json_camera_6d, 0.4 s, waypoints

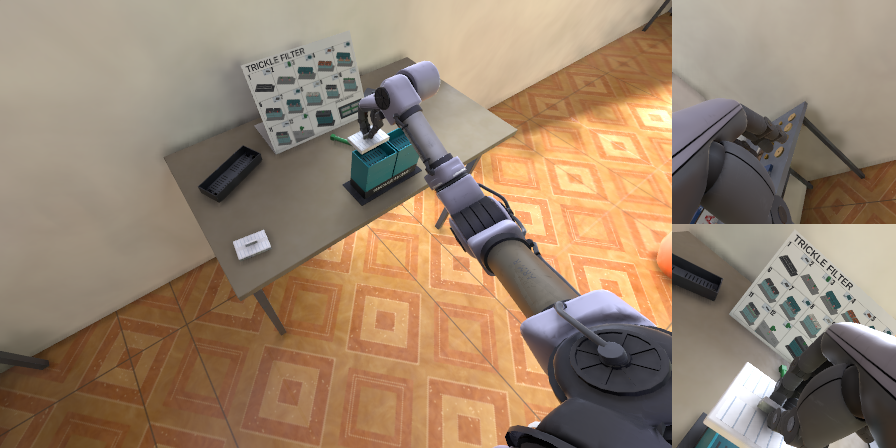R 90 -251 826, -1 53 85, -61 -68 41, 0, tips 15 39 123, 21 54 125, 5 53 125, -12 42 56, -28 39 51. L -530 379 359, -35 46 81, 83 56 4, 96, tips 15 12 123, 26 -105 124, 5 -106 125, -16 -106 122, -40 -102 103. Base. Head -46 57. Camera 1577, 0 -54 -84
{"right": {"position": [0.090, -0.251, 0.826], "rotation": [-0.796, 0.509, -0.329, -0.605, -0.680, 0.414], "gripper": 0.000, "thumb": [0.015, 0.039, 0.123], "index": [0.021, 0.054, 0.125], "middle": [0.005, 0.053, 0.125], "ring": [-0.012, 0.042, 0.056], "little": [-0.028, 0.039, 0.051]}, "left": {"position": [-0.530, 0.379, 0.359], "rotation": [0.437, -0.687, 0.580, 0.826, 0.562, 0.042], "gripper": 0.096, "thumb": [0.015, 0.012, 0.123], "index": [0.026, -0.105, 0.124], "middle": [0.005, -0.106, 0.125], "ring": [-0.016, -0.106, 0.122], "little": [-0.040, -0.102, 0.103]}, "base": [0.000, 0.000, 0.000], "head": [-0.801, 1.000]}

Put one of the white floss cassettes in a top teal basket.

{"right": {"position": [0.118, -0.239, 0.866], "rotation": [-0.791, 0.515, -0.331, -0.612, -0.677, 0.408], "gripper": 0.000, "thumb": [0.020, 0.070, 0.107], "index": [0.020, 0.036, 0.117], "middle": [0.005, 0.037, 0.115], "ring": [-0.011, 0.041, 0.057], "little": [-0.027, 0.039, 0.052]}, "left": {"position": [-0.530, 0.379, 0.359], "rotation": [0.448, -0.682, 0.579, 0.825, 0.565, 0.027], "gripper": 0.096, "thumb": [0.015, 0.012, 0.123], "index": [0.026, -0.105, 0.124], "middle": [0.005, -0.106, 0.125], "ring": [-0.016, -0.106, 0.122], "little": [-0.040, -0.102, 0.103]}, "base": [0.000, 0.000, 0.000], "head": [-0.800, 1.001]}
